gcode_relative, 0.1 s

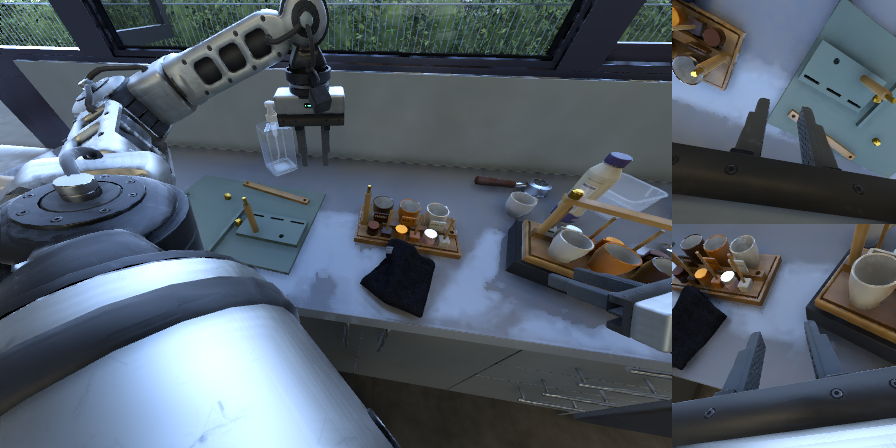R 502 -53 123, 40 72 -58, 87 -49 0, 41. L 341 391 214, 2 1 -100, -76 65 -1, 30. Base. Head 48 45. Camera 95 60 439, 48 52 -71, 74 -67 0

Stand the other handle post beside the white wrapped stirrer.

T2 G91 G1 X-18.6 Y13.8 Z0.0 A0.0 B0.5 C0.7 S29.9
